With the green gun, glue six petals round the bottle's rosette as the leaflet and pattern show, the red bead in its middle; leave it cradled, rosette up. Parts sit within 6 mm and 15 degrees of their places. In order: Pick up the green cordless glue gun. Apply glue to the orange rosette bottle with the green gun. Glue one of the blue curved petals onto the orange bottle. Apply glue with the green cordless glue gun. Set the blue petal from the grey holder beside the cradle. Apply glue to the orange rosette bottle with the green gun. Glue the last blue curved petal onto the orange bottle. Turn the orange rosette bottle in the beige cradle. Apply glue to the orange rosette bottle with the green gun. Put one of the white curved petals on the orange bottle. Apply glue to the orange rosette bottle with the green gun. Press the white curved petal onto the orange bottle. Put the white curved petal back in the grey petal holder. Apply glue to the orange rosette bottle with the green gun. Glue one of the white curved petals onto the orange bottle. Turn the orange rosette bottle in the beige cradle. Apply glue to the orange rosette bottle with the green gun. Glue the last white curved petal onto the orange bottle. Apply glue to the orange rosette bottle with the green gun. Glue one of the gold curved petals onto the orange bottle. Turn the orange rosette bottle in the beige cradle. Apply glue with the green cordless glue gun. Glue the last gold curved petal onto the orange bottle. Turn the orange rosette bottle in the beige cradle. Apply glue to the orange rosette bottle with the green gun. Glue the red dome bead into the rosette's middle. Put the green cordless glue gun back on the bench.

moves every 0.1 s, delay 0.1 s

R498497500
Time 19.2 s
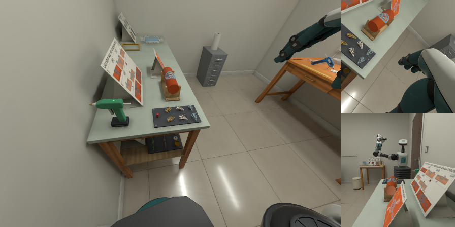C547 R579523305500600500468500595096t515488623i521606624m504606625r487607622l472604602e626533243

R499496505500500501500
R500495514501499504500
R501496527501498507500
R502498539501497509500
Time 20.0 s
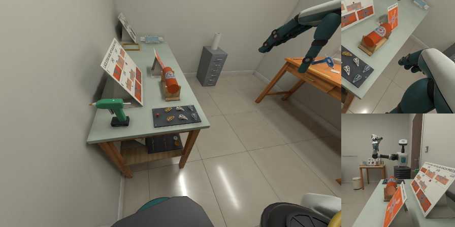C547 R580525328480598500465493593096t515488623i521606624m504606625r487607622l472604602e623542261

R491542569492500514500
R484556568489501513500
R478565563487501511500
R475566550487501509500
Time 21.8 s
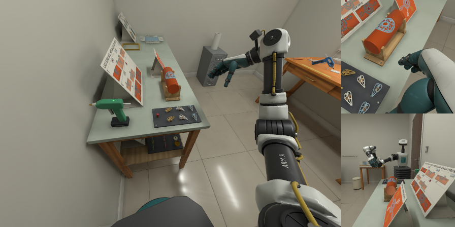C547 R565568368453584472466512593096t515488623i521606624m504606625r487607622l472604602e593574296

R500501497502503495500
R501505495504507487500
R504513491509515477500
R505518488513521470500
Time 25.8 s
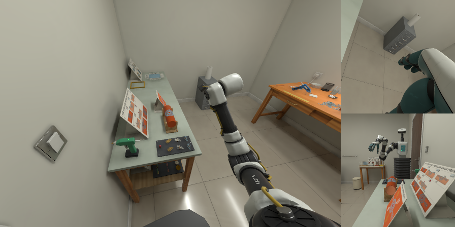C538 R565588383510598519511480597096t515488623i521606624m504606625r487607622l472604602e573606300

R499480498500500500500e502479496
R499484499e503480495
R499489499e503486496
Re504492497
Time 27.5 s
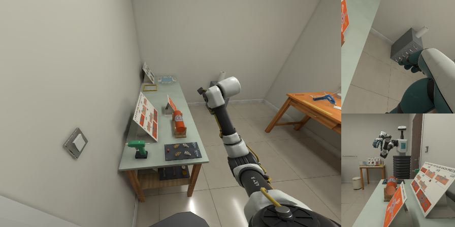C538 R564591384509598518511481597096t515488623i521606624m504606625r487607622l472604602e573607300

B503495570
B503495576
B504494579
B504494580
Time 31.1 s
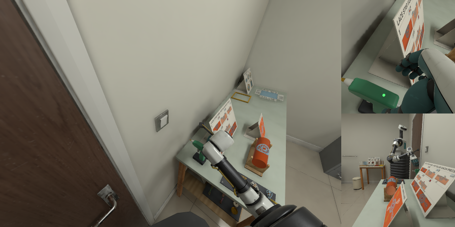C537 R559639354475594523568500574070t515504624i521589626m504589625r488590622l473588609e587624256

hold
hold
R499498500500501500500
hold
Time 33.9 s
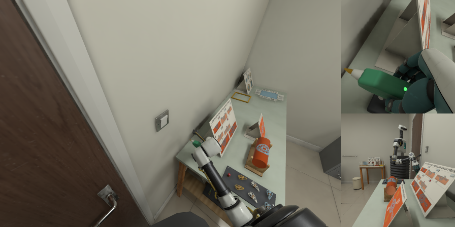C538 R555655358476594524570500571030t515522625i521567626m504567626r488567622l472566609e569633254

Rt502530490i499485495m500494497l500499500
Rt502528491m500493498l500498500
Rt502528491i499484495r500496499
Rm500493498l501498500
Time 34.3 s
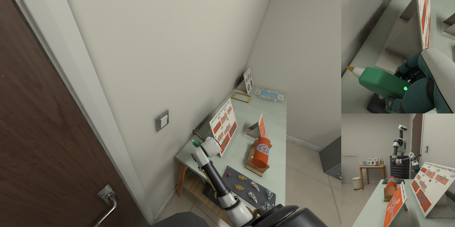C538 R555655358476594524570500571026t516525624i520566625m504566625r487566622l472565609e569633254

Rl501498500
hold
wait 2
R499499501
hold
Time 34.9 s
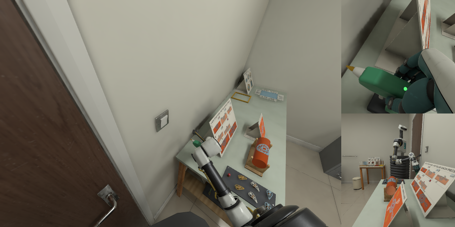C538 R555655358476594524570500571026t516525624i520566625m504566625r487565621l472564610e569633254

Rt500528490l500498499
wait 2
R499497500
R499495500
R499491500
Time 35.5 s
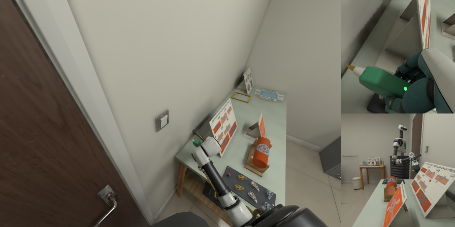C538 R555655358476594524570500571026t516525624i520566625m503566625r487565621l472563609e569633254

R499485499
R498478496501501500500
R497473492501502500500
R494473484500504500500t499527491i500483495l501499500
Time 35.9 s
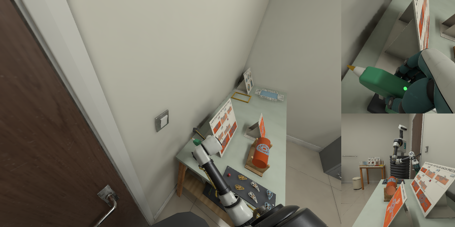C538 R555651358476594524571500571026t516525624i520567625m503566625r487565621l472563609e569633255

R492475477499506500500
R492482477499506500500
R494489482500505500500
R496495490
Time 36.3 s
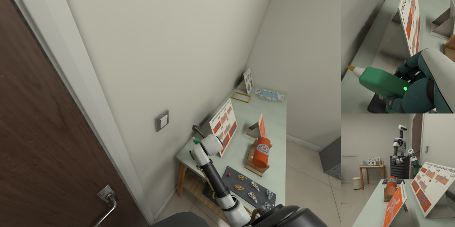C538 R552642351478594526575500566026t516525624i520566625m503566625r487565621l472564609e565634253

hold
hold
Rt498527491
R499497500
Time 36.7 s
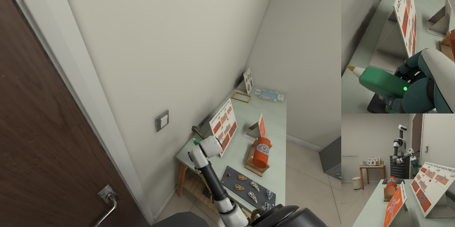C538 R552641348478594527577500564026t516525624i520566625m503566625r487565621l472564609e563635252

B501499497
B503498490
B505496479
B508493467
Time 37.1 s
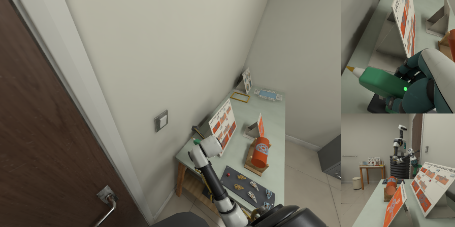C537 R552641349478594527577500564026t515525624i520566625m503566625r487565621l472564609e563635252

B512490456
B514488446
B516486437
B517485432
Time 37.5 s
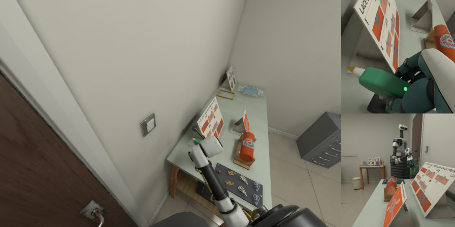C537 R552641349478594527577500564026t515525624i520566625m503566625r487565621l472564609e564635252

B518484427
B519483422
B520482420
B520482421
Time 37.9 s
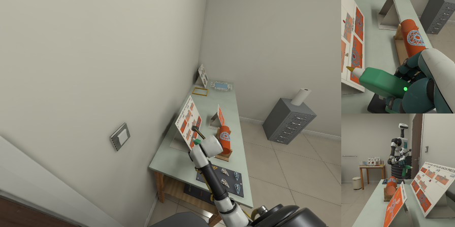C538 R552641349478594526577500564026t515525624i520566625m503566625r487565621l472564609e564635252

B519483423
B518484428
B517485432
B515486440
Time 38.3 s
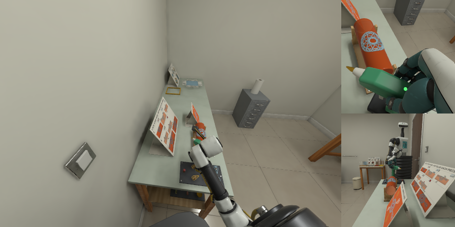C538 R552641348478594526577500564026t515525624i520566625m503566625r487565621l472564609e563635252

B513488448
B511491457
B508494467
B505496479
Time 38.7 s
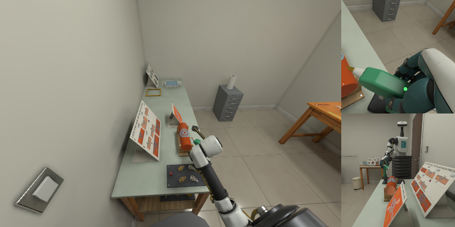C538 R552641348478594526577500564026t515525624i520566625m503566625r487565621l472564609e563635252

hold
hold
hold
hold
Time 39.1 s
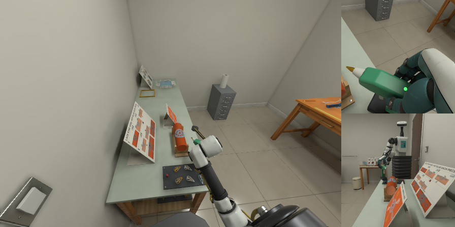C538 R552641348478594526577500564026t515525624i520566625m503566625r487565621l472564609e563635252

hold
R499497503499503500500
R499496508498507500500
R499494514497513501500
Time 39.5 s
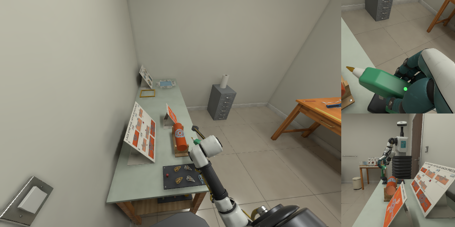C538 R552641349479594526578500563026t515525624i520566625m503566625r487565621l472564609e562635253

R499494520495519501500
R498497523495523500500
R497500525496525499500t498528490i500484495r501497500l499498500
R497505526499524499500
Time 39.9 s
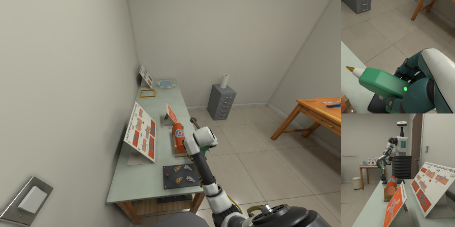C538 R552640356483595526590504543026t515525624i520566625m503566625r487565621l472564609e551635265

R497509526503522498500
R498517522504518497500
R498521517505513497500
R499522510
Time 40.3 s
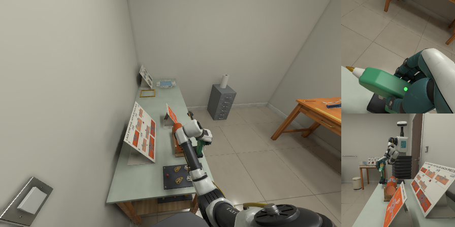C538 R552644366494595530599502514026t515525624i521566625m503566625r488566622l471564610e541631275

R499519503502503499500r500495499l501497499
R499514499
R499510498
R499505499
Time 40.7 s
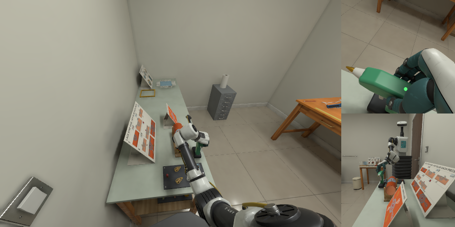C538 R552654369498594533600499508026t515525624i521566625m503566625r487565622l471564609e539631275

R499502499
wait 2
R499500499t499514497i500492498m501496499r500498499l501499500
Rt499500500i500499500m500499500r500499500l500501500
Rt500498500i500502500m500502500r500502500l500502500
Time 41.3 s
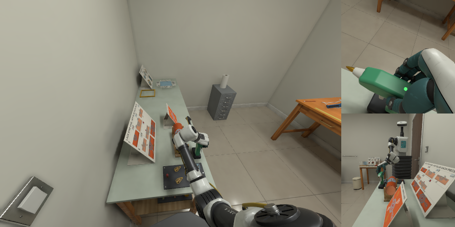C538 R552655370498594533600499508027t515524624i521566625m504566625r487565622l472564609e539632275

Rt500496500i500504500m500505500r500505500l500504500
Rt500492500i500511500m500511500r500514500l499515500
Rt500490500i500513500m500512500l500515500
Rt500494500i500509500m500508500r501509499
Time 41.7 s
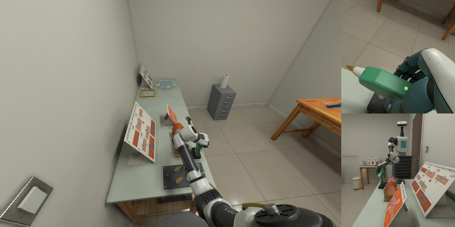C538 R552655370498594533600500508041t515518625i521574626m504574625r487575622l471574610e539632275

Ri500503500l501505500
hold
Rt500501500
Rt500491500i500509500m500510500r500510500l501507500
R500498499
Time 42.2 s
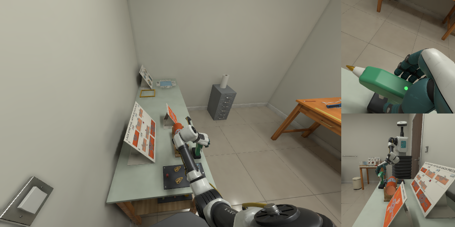C538 R552655370498594533600500508051t515514624i521580626m504580625r488580621l472583610e539632275

hold
Rl500503499
hold
hold
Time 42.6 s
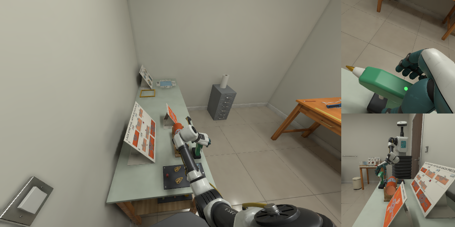C538 R552655370498594533600500508069t515505625i521589626m504589625r488590621l473590609e539632275

R499497498
R499494497
R500489495
R500482492500499501500
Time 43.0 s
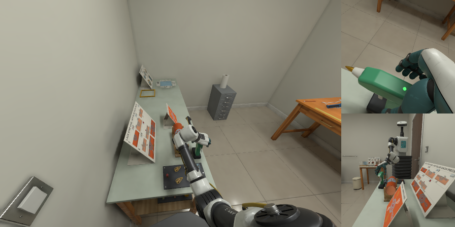C538 R552654369498594533600500508069t515505624i521589626m504589625r488590621l473592608e539632274

R501476490
R501473489
R500474490
R500480492
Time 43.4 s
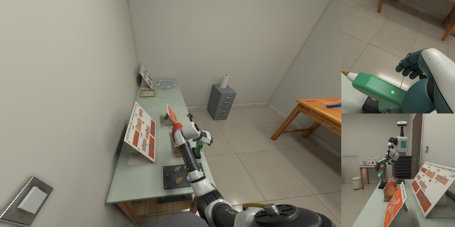C538 R553646365497594533600501509069t515505624i521589626m504589625r488590621l473592608e540632274

R499487495
hold
R499497499
hold
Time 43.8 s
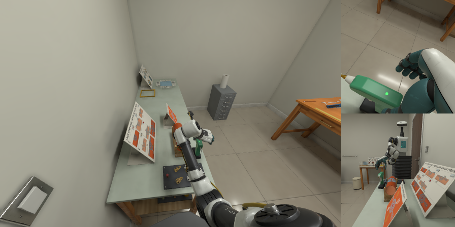C538 R553641364497594533600500509069t515505624i521589626m504589625r488590621l473592608e540632274

hold
hold
hold
R500498498
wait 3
R501497501499496502500t500498500i500503500m500502500r500502500l500502499
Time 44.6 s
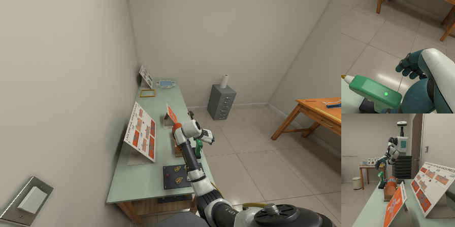C538 R553641364497594533600500509069t515505624i521589626m504589625r488590621l473592608e540632274

R503496504497491506500
R507495508494482511500t500498500
R509495511491474514500
R510495512492468515500
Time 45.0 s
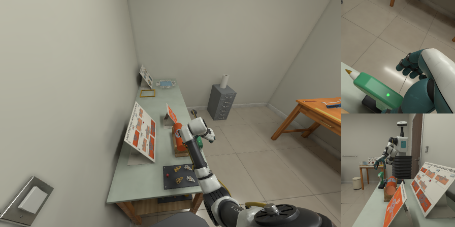C538 R554641366482595526596512525073t515503625i521591626m504591625r488592621l473591609e547631276

R508496513495467515500
R506496512499466516500
R504496511503465518500
R504497509507466519500
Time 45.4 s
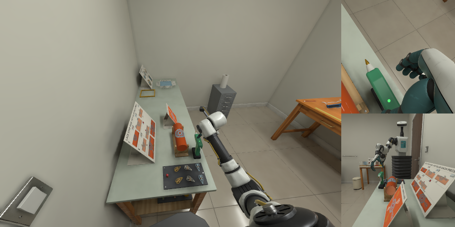C538 R556640370455589506571532563074t515502625i521592626m504591625r488592621l473591609e574623279

R506499506509469522500
R508500504511473523500
R509502503513480523500
R510503503514484522500
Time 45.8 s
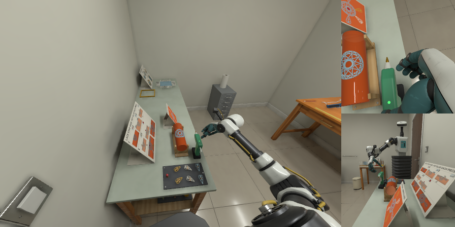C538 R557640372432573492529537589074t515502625i521592626m504591625r488592621l473591609e600605275

R510506502516490521500
R510509502518495520500
R509518498519500519500
R507529492518504517500
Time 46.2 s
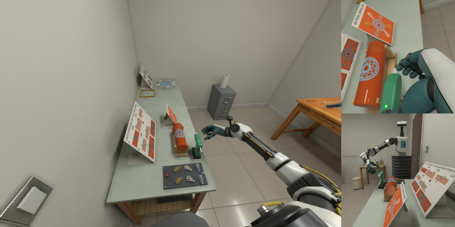C538 R560642373415553496508521598074t515502625i521592626m504591625r488592621l473591609e607597272

R504538487515507514500
R500542485510507510500
R497537487506505507500
R496527492
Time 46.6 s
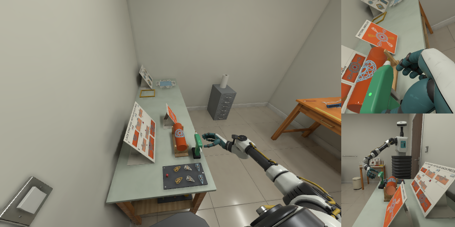C538 R562657369408536511514504599074t515502625i521592626m504591625r488592621l473591609e604603268

R497513497501501501500
R498504499
R499500499
hold
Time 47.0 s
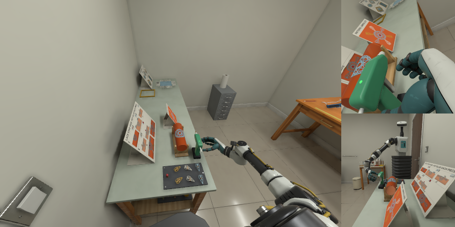C538 R561663368407534513515503599074t515502625i521592626m504591625r488592621l473591609e600609267

hold
R495500500
R491501501
R486503501
R483504502
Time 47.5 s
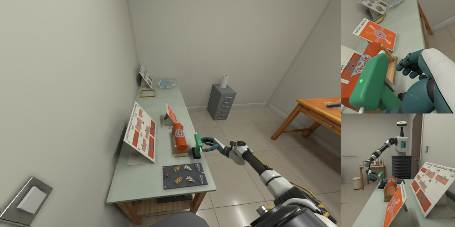C538 R560663368407534513515503599074t515502625i521592626m504591625r488592621l473591609e599609267

R481505502
R482504502500499500500
R485503501
R490502501
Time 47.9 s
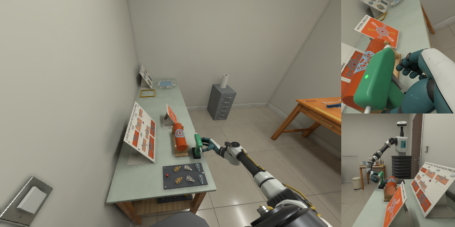C538 R553666369407534513515503599074t515502625i521592626m504591625r488592621l473591609e595613267

R494500500
hold
hold
Rt500504500i500497500m500495500r500495500l499495501
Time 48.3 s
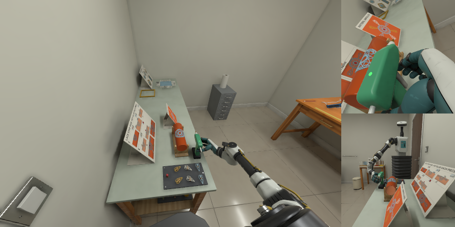C538 R551666370407534512514503599074t515502625i521592626m504591625r488592621l473591609e594615267

Rl499495501
Rt500504500i500497500m500495500r500495500l499497500
Rt500504500i500497500m500495500r500495500l499502499
Rt500504500i500497500m500495500r500495500l499503498
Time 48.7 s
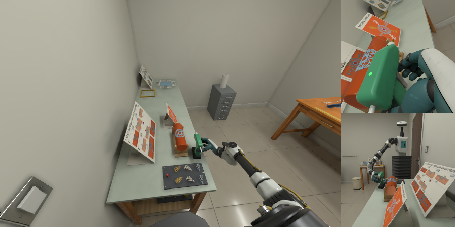C538 R551666370407534512514503599066t515506625i521588626m504586625r488587621l473583611e594615267

Rt500504500i500496500m500495500r500495500l499503498
Rt500499500i500496500m500495500r500495500l499508498
Ri500496500m500495500r500495500
Ri500496500m500495500r500495500
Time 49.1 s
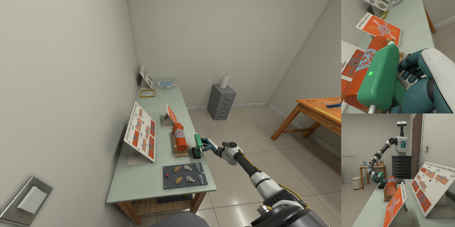C538 R551666370407534512514503599059t515508624i521584626m504580625r488580621l473586610e594615268

Ri500496500m500495500r500495500
Ri500496500m500499500r500495500
Ri500495500r500495500
Ri500495500m500501500r500495500
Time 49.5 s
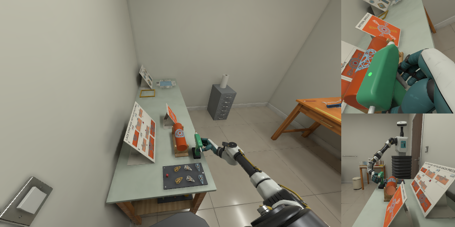C538 R551666370407534512514503599056t515507624i520579626m504577626r488574621l472590609e594615267

Ri501494500r500501500
Rt500501500i501499500m500499500r499500500
Rt500506500i500498499m500498499r500499500
Rr500499500
Rm500498500
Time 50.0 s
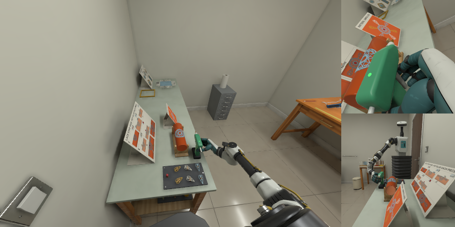C538 R551666370407534512514503599054t515507624i521576625m504576625r487572622l472590609e594615267

Ri500497500r500499500
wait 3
R499497500
R499494500
R498488500
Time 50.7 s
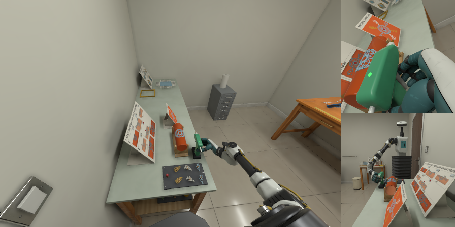C538 R551666370407534512514503599052t515508624i521575625m504575625r487572622l472590609e594615267

R498481499499500500500
R497476497497499501500t502506500m500498499
R496472496495497501500
R495472493491493501500
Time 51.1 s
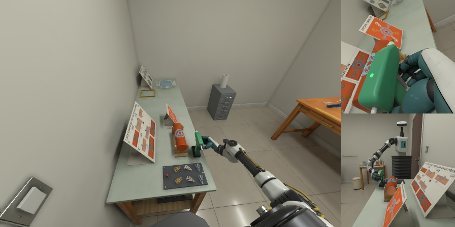C538 R550660369406534511513506599052t514508624i521575625m504575625r487572622l472590609e597612266

R494474491487488500500
R493479489485484497500
R491482489485481495500t503505500i500497500r500499500
R488486488485480494500
